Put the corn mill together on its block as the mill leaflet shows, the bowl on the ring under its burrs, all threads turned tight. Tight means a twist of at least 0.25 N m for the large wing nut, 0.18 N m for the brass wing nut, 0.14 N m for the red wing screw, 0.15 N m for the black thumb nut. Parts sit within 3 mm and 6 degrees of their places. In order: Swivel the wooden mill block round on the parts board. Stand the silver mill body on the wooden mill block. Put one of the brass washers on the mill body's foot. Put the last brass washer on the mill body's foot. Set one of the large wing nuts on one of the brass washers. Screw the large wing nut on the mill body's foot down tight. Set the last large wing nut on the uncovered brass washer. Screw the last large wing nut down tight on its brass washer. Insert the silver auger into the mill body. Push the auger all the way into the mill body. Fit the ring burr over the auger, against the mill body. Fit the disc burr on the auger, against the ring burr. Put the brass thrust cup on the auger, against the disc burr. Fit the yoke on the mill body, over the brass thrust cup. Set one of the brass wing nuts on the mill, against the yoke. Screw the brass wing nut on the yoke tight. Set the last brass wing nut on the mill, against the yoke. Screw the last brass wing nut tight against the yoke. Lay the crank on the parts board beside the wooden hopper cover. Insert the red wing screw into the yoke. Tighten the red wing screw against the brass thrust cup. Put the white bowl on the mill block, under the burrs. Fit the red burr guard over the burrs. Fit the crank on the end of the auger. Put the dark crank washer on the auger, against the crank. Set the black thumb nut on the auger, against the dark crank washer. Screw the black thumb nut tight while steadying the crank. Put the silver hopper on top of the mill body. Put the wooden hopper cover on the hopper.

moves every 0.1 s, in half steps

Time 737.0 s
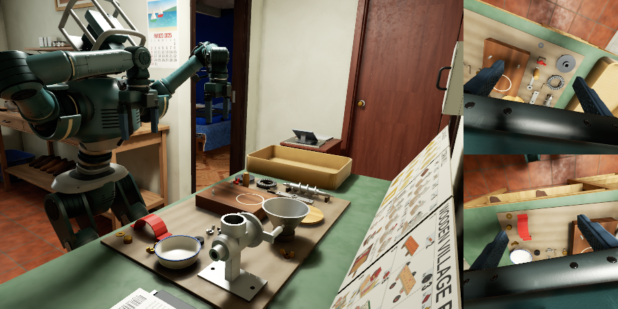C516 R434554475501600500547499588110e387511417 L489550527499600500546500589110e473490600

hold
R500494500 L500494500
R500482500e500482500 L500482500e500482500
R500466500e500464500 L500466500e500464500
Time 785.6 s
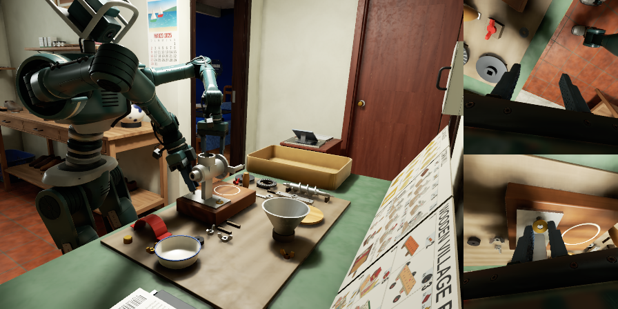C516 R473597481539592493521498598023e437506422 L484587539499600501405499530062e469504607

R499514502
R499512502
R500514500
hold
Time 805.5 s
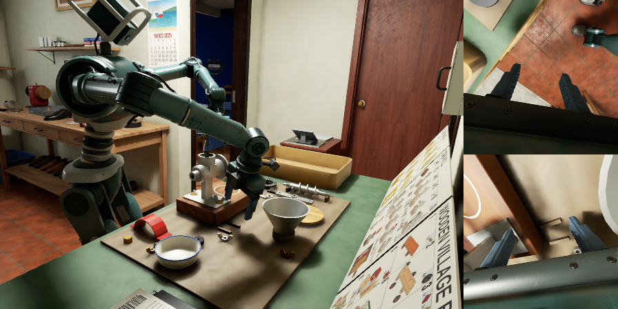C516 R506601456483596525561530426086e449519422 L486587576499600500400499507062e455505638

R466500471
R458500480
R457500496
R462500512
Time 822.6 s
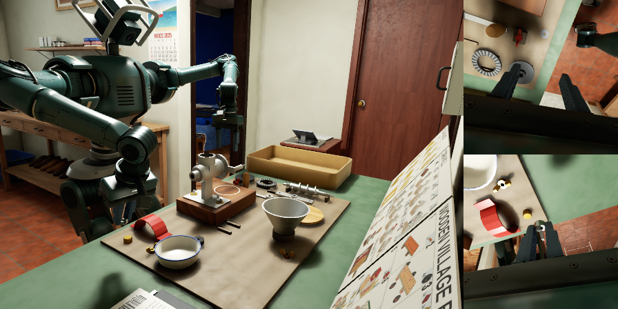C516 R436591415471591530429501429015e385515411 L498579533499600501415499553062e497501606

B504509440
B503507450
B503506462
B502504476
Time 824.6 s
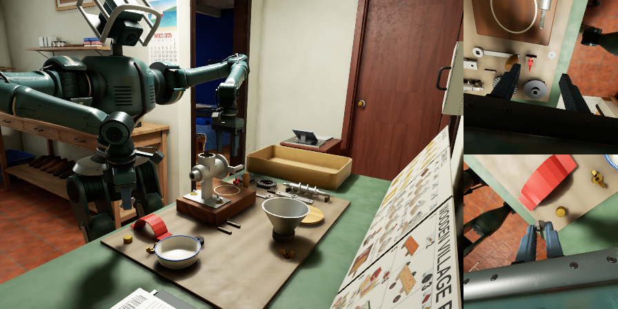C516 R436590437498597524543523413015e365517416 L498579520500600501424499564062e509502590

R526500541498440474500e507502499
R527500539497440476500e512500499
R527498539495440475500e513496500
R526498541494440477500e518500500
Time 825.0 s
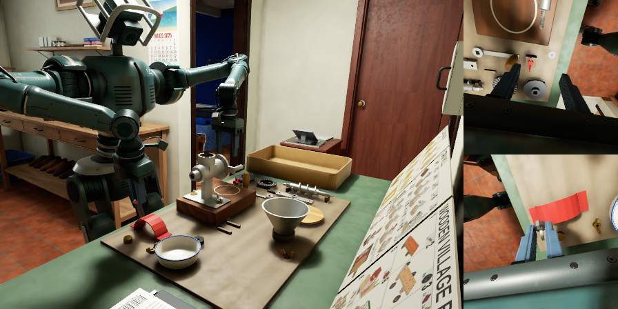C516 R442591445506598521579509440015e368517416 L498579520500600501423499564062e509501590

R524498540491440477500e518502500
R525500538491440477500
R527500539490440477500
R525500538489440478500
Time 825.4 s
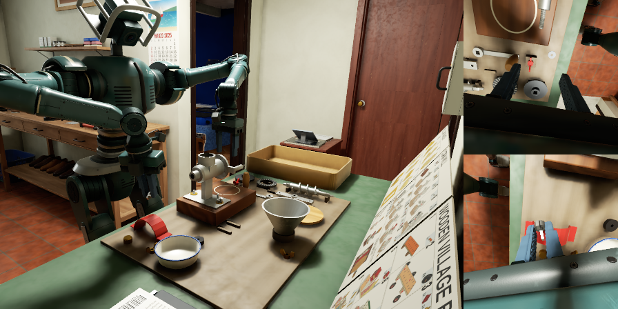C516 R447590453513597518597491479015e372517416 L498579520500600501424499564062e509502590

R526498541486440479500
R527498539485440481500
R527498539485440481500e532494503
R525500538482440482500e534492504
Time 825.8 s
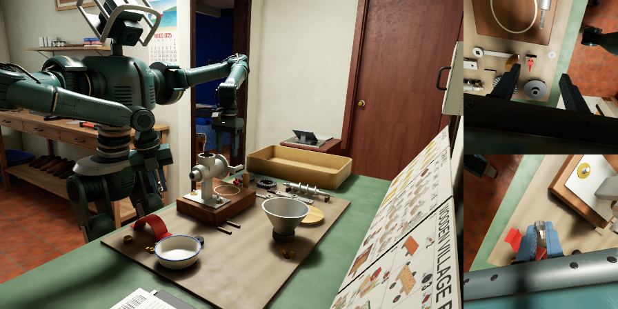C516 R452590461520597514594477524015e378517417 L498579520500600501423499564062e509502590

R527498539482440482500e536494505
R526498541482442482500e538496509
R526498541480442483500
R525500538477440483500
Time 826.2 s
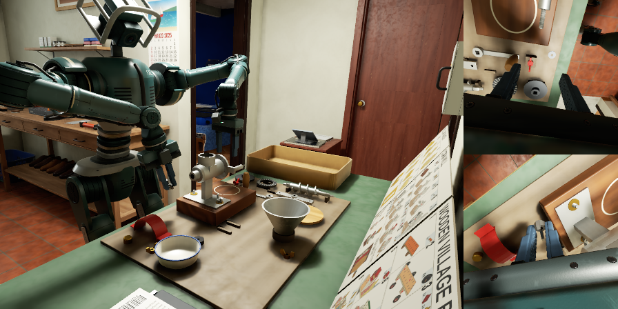C516 R458590470527596510572473564015e386516418 L498579520500600501424499564062e509502590

R527496539477440483500
R525498538476442485500
R525498538476442485500
R527500539473442486500
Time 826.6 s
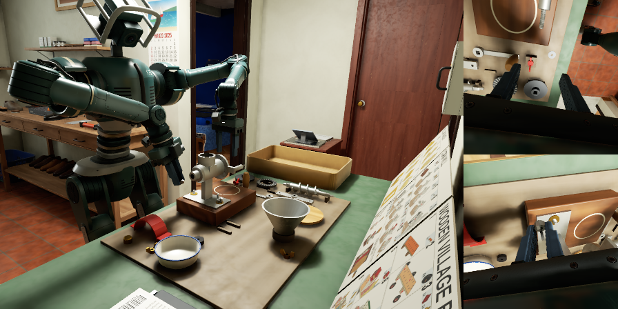C516 R463590478534594507536480591015e395515421 L498579520500600501424499564062e509502590

R527500539473444486500e551486522
R529500535473446486500
R532504526477452488500
R537516503484468492500
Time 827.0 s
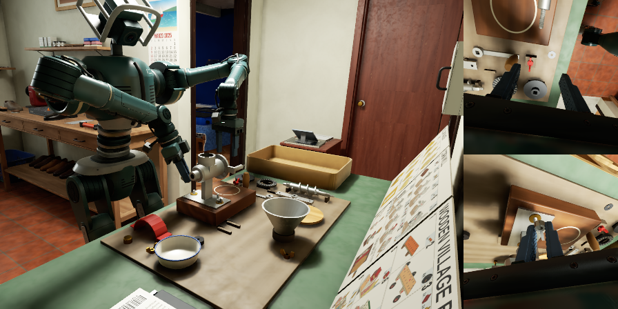C516 R469590484541591504499496600015e405513425 L498579520499600501423499564062e509502590

R541524486493484496500
R529518484
R511506492
hold
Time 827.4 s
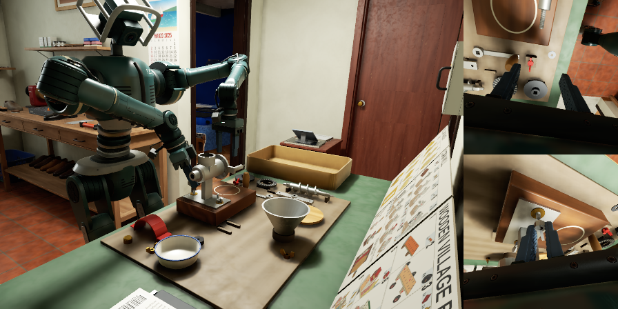C516 R474593481542591504495498600015e407514426 L498579520500600501424499564062e509502590

hold
R500510500
R500518500
R497522501
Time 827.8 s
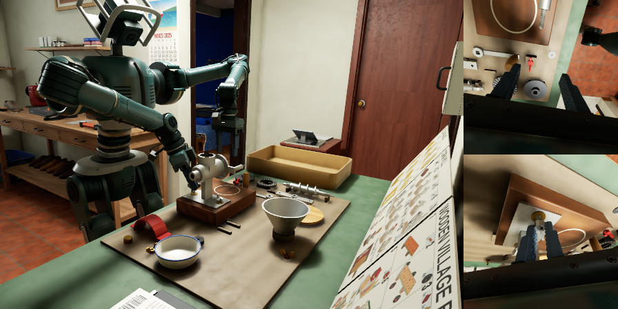C516 R474596481542591504495498600015e407515426 L498579520500600501424499564062e509502590

R498518499
R500510500
hold
hold
R499502502499500502525
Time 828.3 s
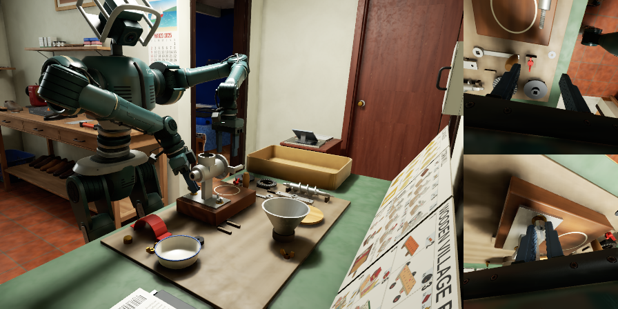C516 R474597481542591504495498600015e407517426 L498579520500600501423499564062e509502590

hold
hold
hold
hold
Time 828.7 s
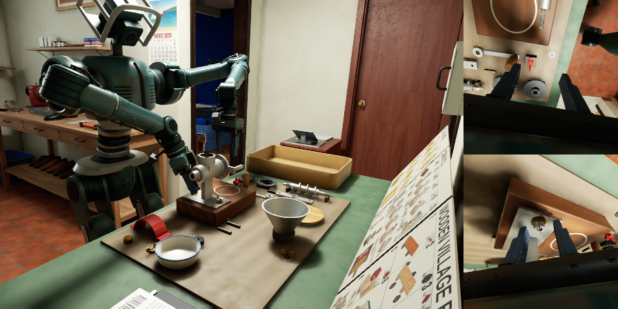C516 R474598482541591504495498600040e408517426 L498579520500600501423499564062e509502590

hold
R495494502500498500513
R484486505498494499500
R477484509493484501518
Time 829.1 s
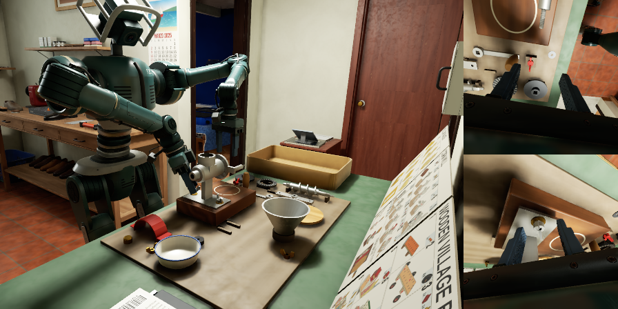C516 R472596482542591504494499600053e407516426 L498579520500600501423499564062e509502590

R478492511486470506500
R483500511480460508513
R486504510477454509500
R486504510477452509512e524468519
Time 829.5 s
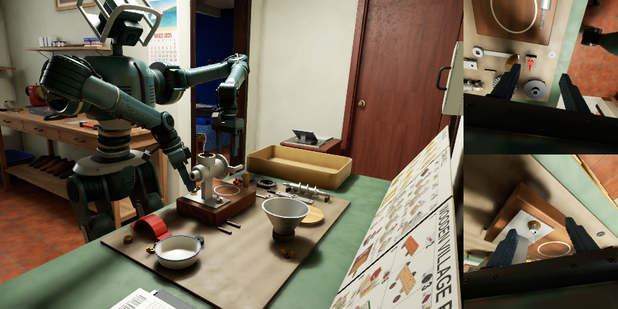C516 R468596484537593502468510594075e409511428 L498579520500600501423499564062e509502590

R486504509478454507500
R487510507484462505500
R491520504489478503500
R497520501495492502500
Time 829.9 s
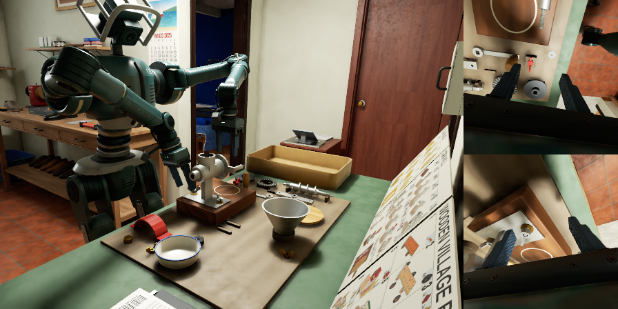C516 R466597486533594501445519581084e413508431 L498579520500600501423499564062e509501590

R500512500
hold
hold
R485500503502500501500
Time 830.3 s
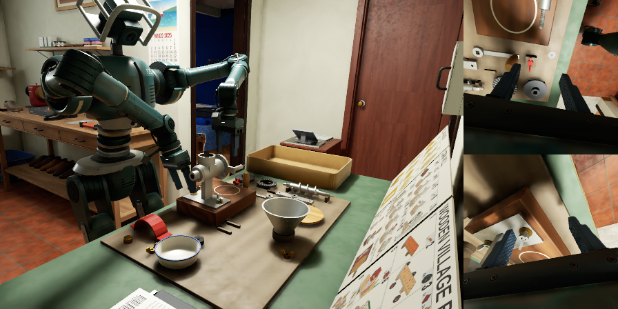C516 R466600486533594500443520580084e414509431 L498579520500600501424499564062e509501590

R471502508
R468502517
R479502527
R497500537
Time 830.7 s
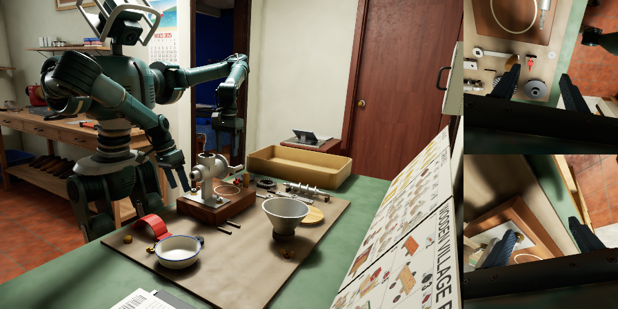C516 R461600488533594500443520580085e414510431 L498579520500600501424499564062e509501590

R509500543
R525500538
R537498528501500498503
R543500513
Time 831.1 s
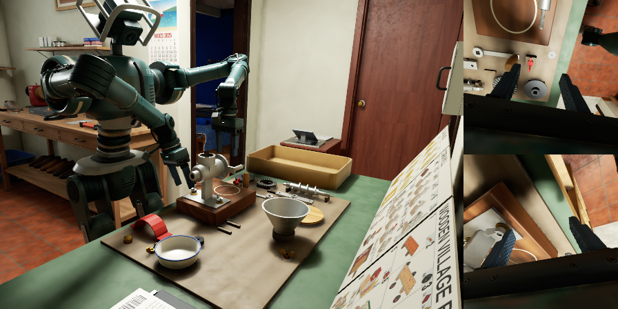C516 R464600495532595500444519580086e420511436 L498579520500600501423499564062e509501590

R541500499
R534500482
R524500472
R510500460
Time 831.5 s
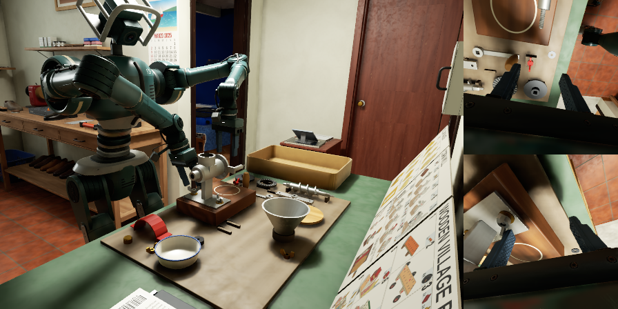C516 R471600494532595501443519580087e421511436 L498579520500600501424499564062e509501590

R495500457
R478500459
R466500466
R457502478
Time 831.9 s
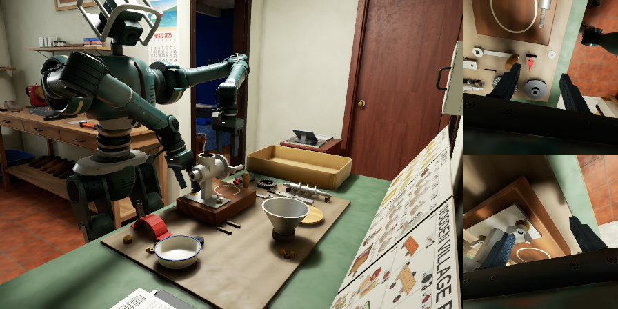C516 R468600487533594501443519580087e415510431 L498579520499600501423499564062e509501590

R456502493
R464502513499500502500
R473500526
R487500538
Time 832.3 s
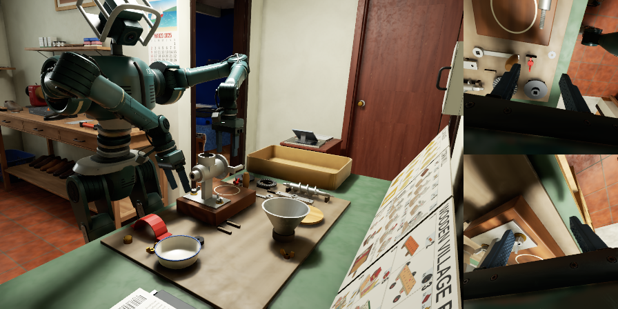C516 R462600487533594500443520580088e413511430 L498579520500600501424499564062e509501590

R503500542
R520500540e538504531
R534500534e536502530
R541500521e529498526
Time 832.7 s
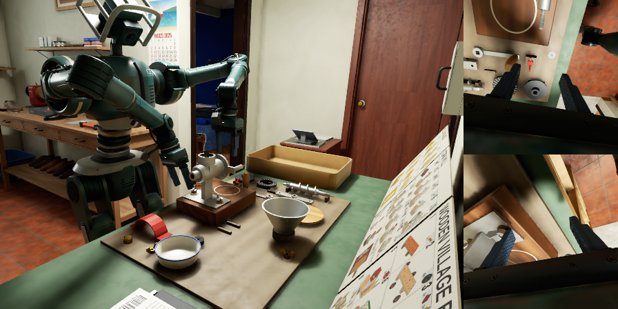C516 R464600495532595500444519580087e420512435 L498579520500600501424499564062e509502590

R544500507
R538500488
R529500475
R515500463
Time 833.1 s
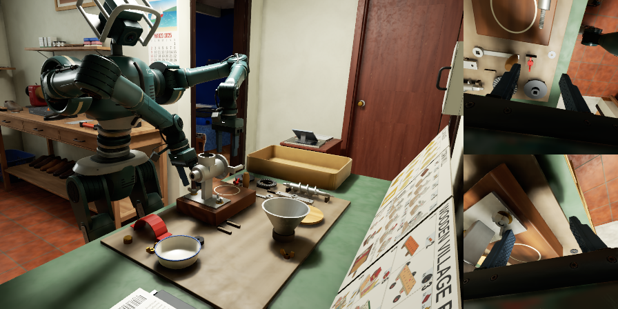C516 R471600494532595500443519580087e422511437 L498579520500600501424499564062e509501590

R502500458
R484500458
R469500464
R460500472
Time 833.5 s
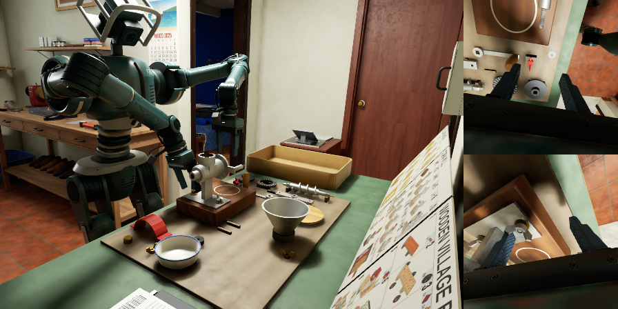C516 R469600488533594501443519580087e416510432 L498579520499600501423499564062e509501590

R456502486
R461502506
R468502522
R482502534
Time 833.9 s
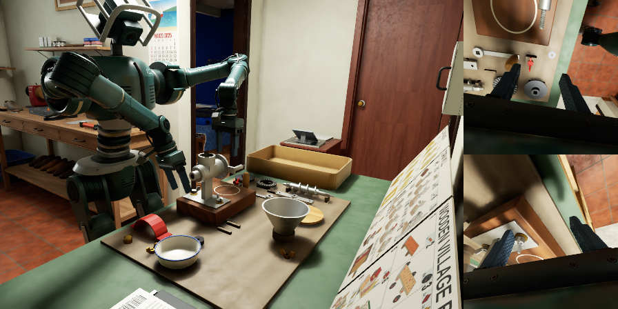C516 R461600487533594500443520580088e412511430 L498579520499600501423499564062e509501590

R497500541
R514500543
R527500539
R540500523
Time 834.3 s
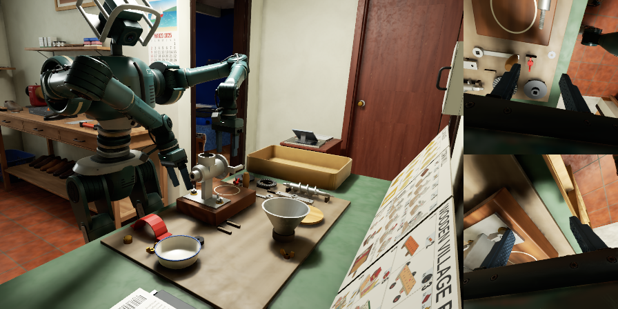C516 R463601495532595500443519580087e419512434 L498579520500600501424499564062e509501590

R544500512
R541500494
R533500481
R521498468
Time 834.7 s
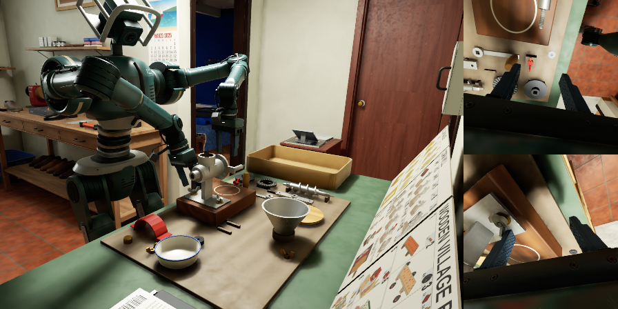C516 R470601496532595500443519580087e422512437 L498579520500600501424499564062e509501590

R508500459
R491500457
R474500459
R462500469
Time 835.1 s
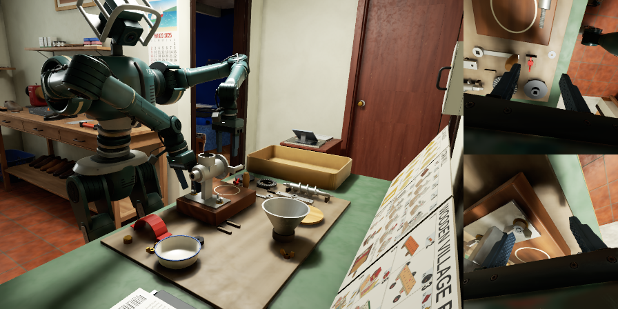C516 R470600488533594501442519580087e416511432 L498579520500600501423499564062e509501590

R457502480
R457502500
R465502515
R477502531
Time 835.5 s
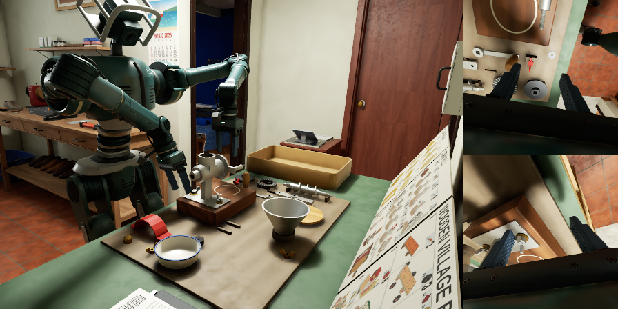C516 R462600487533594500443520580088e412511429 L498579520499600501424499564062e509501590

R490502540
R507500542
R522500541
R536500530
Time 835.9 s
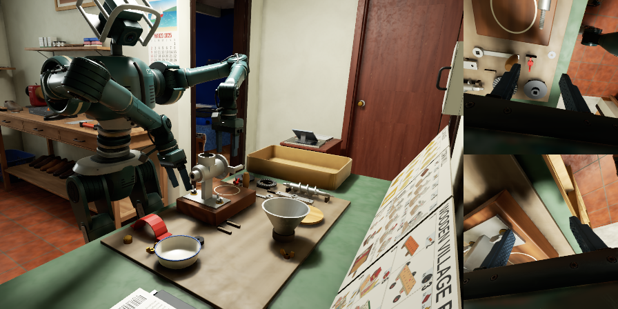C516 R462601494532595500444519580088e418513434 L498579520500600501424499564062e509501590

R543500520
R544500503
R537500485
R525498470e493490496
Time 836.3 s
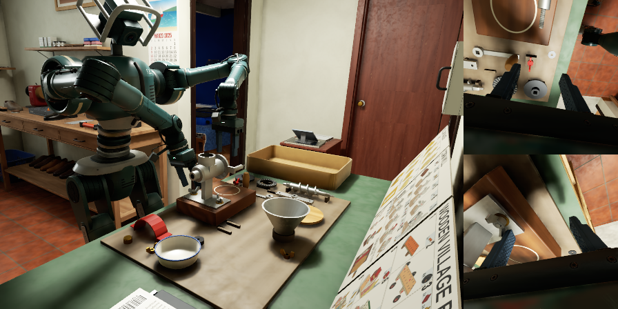C516 R469601496532595500443519580087e422513437 L498579520500600501423499564062e509501590

R513498462
R497500458
R481500459
R467500469
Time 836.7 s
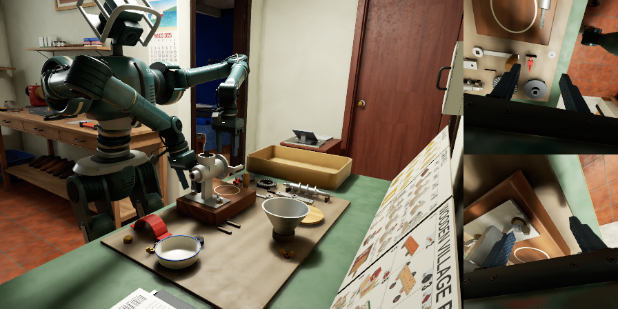C516 R470601489533594501443519580087e417512433 L498579520500600501423499564062e509502590

R457502478
R458502494
R466500509
R481500510
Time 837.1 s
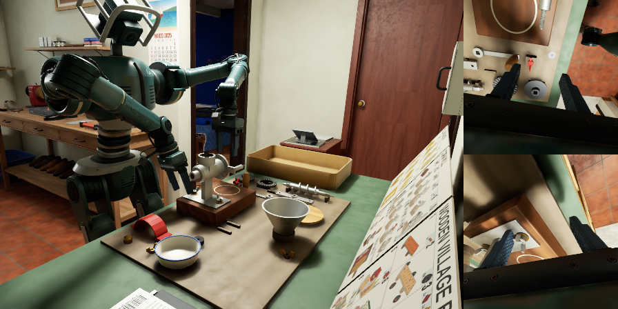C516 R463601486533594500443519580088e412511430 L498579520500600501424499564062e509502590

R490500506500500500497
R500486500503502499500
R504474497504504497500
R506476497
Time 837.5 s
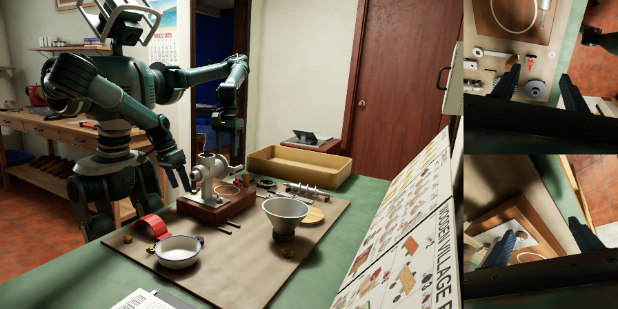C516 R462598487534594501445519581085e411510429 L498579520500600501423499564062e509502590

hold
hold
hold
R507494495514516487482
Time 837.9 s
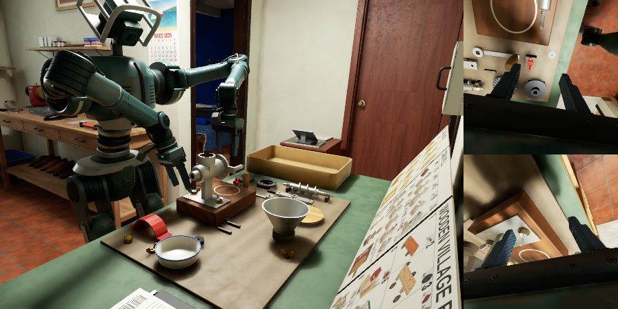C516 R463597486534594501445519581085e411509429 L498579520500600501423499564062e509502590

R514486490526534473464
R516484483531546467500
R517482484532546465462
R518484482532546465500
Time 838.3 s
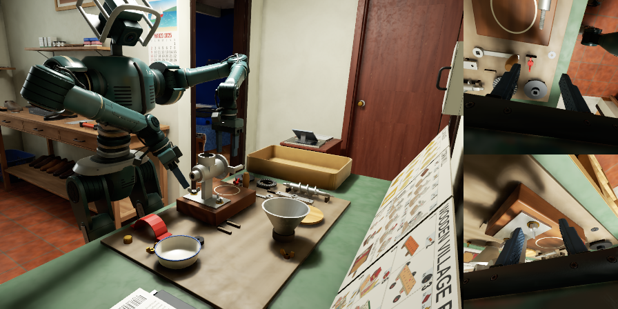C516 R466594484554584506474510596052e399519422 L498579520500600501424499564062e509502590

R516484482531544467500
R511490488521528477500
hold
R502498501
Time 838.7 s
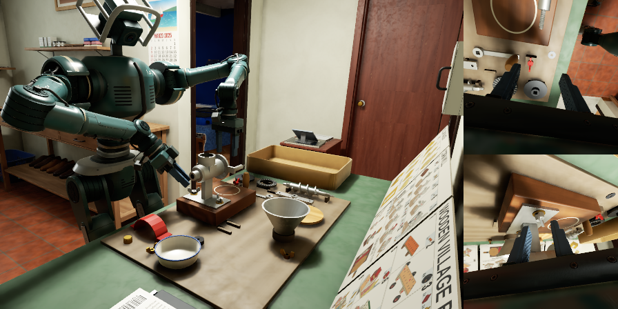C516 R468591481568573505495497600032e390528419 L498579520500600501424499564062e509502590

hold
R500502500
R506510501500506500500
R515518501500512500500
